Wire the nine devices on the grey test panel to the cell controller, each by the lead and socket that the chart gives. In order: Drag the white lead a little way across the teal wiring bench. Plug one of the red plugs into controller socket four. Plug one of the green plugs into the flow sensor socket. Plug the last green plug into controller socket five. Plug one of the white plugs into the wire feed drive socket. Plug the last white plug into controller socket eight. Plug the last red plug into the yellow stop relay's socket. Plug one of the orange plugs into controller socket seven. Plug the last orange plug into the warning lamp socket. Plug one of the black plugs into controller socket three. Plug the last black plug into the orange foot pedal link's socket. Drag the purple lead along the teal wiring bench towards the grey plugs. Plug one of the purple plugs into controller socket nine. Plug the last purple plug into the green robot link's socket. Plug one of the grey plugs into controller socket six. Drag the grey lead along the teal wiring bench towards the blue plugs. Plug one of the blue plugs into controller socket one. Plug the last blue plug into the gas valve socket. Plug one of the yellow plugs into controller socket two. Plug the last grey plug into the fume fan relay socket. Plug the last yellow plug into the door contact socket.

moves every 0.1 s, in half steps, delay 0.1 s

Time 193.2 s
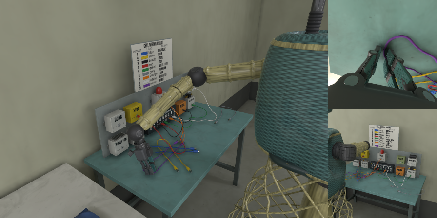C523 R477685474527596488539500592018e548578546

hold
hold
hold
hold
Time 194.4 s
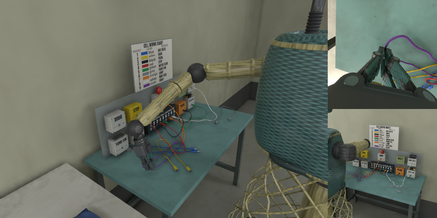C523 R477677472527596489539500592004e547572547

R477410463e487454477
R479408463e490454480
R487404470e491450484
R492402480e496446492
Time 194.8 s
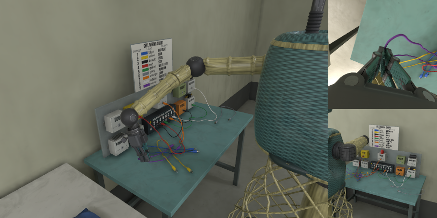C523 R472657465527596488539500592004e545562544

R497400489e501444503
R506402494e505446510
R509400497e508444513
R510398501e509440511
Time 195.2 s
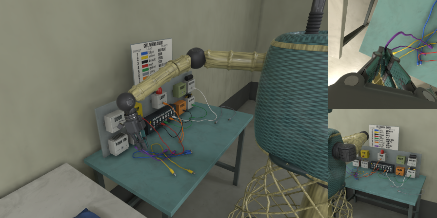C523 R472633462527596489539500592004e546546545

R513400500e511444512
R511400499e515446513
R510402501e512448508
R512400502e513446506
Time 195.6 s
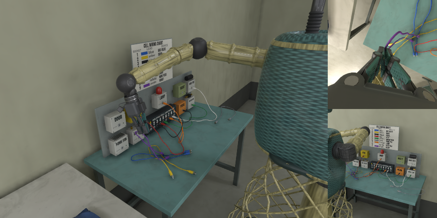C523 R474614462527596488539500592004e548537547

R513400500e513446504
R511402499e514448503
R510410501e513454500
R508424501e511462499
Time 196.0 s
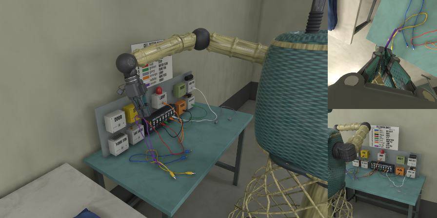C523 R477593462527596488539500592004e551525549

R506446500e507474498
R504466499e504484499
R502484501
R500496500
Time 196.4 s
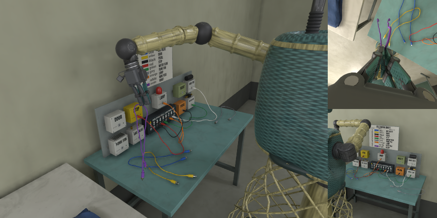C523 R478580462527596488539500592004e553519549

hold
hold
hold
hold
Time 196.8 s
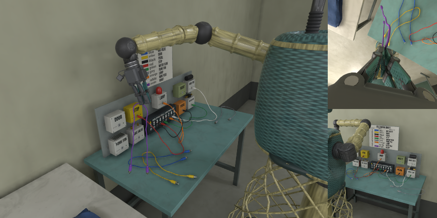C523 R478580463527596488539500592004e553519549

hold
hold
hold
hold
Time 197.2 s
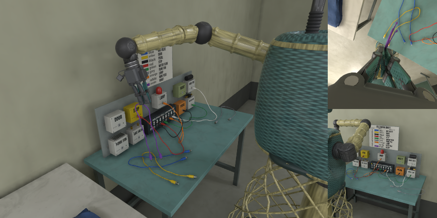C523 R478580462527596488539500592004e553519549

hold
hold
hold
hold
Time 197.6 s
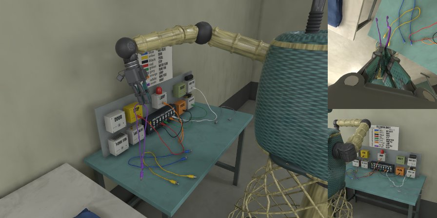C523 R478580462527596488539500592004e553519549

hold
hold
hold
hold
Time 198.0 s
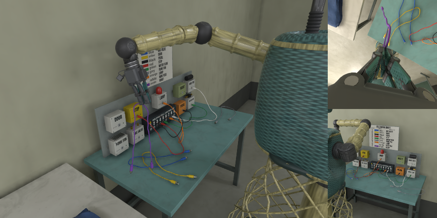C523 R478580462527596488539500592004e553519549

hold
hold
hold
hold
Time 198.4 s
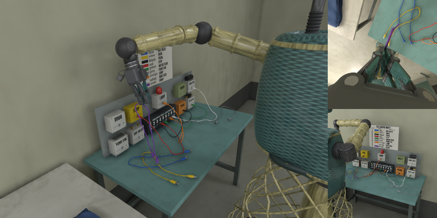C523 R478580462527596488539500592004e553519549

hold
hold
hold
hold
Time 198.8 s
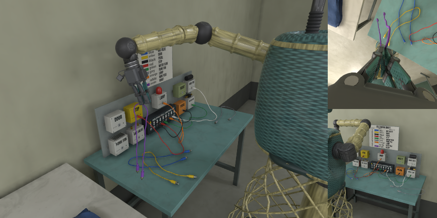C523 R478580462527596488539500592004e553519549

hold
hold
hold
hold
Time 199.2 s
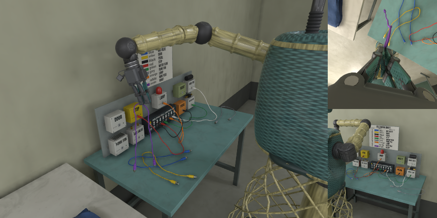C523 R478580462527596488539500592004e553519549

hold
hold
hold
hold
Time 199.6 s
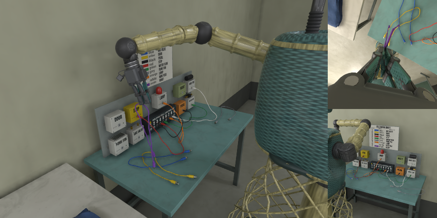C523 R478580462527596488539500592004e553519549

hold
hold
hold
hold
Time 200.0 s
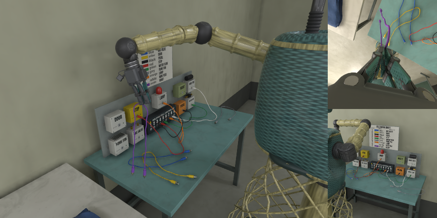C523 R478580462527596488539500592004e553519549

hold
hold
hold
hold
